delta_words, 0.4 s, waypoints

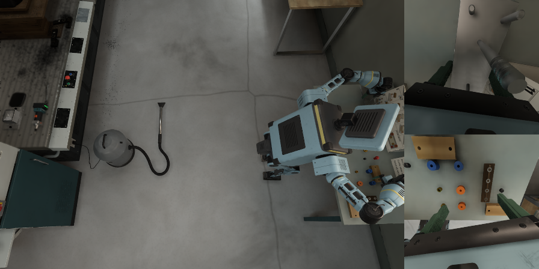R 1168 1622 209, -1 100 0, 26 0 -96, 110. L 1355 1737 962, 0 100 0, 100 0 -2, 80. Base. Camera 1793, -2 94 35, 100 2 0

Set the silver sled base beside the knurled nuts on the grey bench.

R left 1 near 1 L left 21 up 46 near 55 tipaway 1 ccw 1 close 10 B500500500
